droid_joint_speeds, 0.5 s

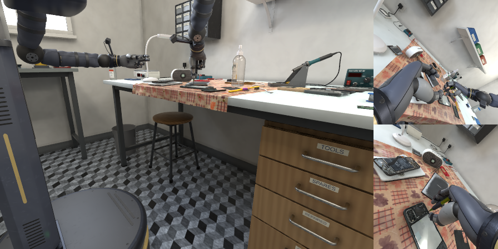R joints 92 18 -135 83 16 -12 97, 601 -21 816, 10 13 -99, 72 67 16, 23, tips 15 27 125, 24 65 126, 6 66 125, -10 40 66, -22 39 59. L joints -17 28 6 103 121 -36 -4, 470 230 905, 29 -96 0, -96 -29 0, 35, tips 15 -22 124, 24 -72 125, 6 -72 125, -10 -40 66, -22 -39 59. Torso joints 703. Base. Camera -69 -724 856, 63 72 -29, 75 -66 0

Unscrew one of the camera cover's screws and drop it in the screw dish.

[-0.35, -0.17, 0.56, 0.09, 0.46, -1.69, 0.45, 0.76, 0.000, 0.000, 0.000, 0.000, 0.000, 0.000, 0.000, 0.000, 0.000, 0.000, 0.000, 0.000, 0.000, 0.000, 0.000, 0.00, 0.00, 0.00, -0.01, 0.00, -0.01, -0.01, 0.64, 0.000, 0.000, 0.000, 0.000, 0.000, 0.000, 0.000, 0.000, 0.000, 0.000, 0.000, 0.000, 0.000, 0.000, 0.000, 0.002, 0.000, 0.000, 0.000]
